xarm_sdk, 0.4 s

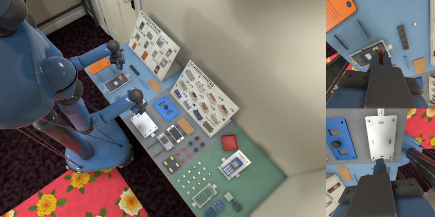R 367 -271 135, 0 0 -100, -99 -15 1, 0. L 463 107 98, 1 0 -100, 80 -60 1, 14. Base. Camera 151 -775 1407, 25 31 -92, 79 -62 0
right.set_servo_cartesian([366.6, -271.3, 135.5, 179.7, -0.2, -81.2])
right.set_gripper_position(0)
left.set_servo_cartesian([462.5, 107.3, 97.9, 179.4, -0.3, 53.1])
left.set_gripper_position(125)
base.move(0.0, 0.0, 0.0)

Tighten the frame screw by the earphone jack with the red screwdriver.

right.set_servo_cartesian([366.8, -271.2, 135.6, 179.7, -0.2, -81.2])
right.set_gripper_position(3)
left.set_servo_cartesian([464.3, 106.1, 94.7, 179.9, 0.3, 13.7])
left.set_gripper_position(4)
base.move(0.0, -0.2, 0.0)
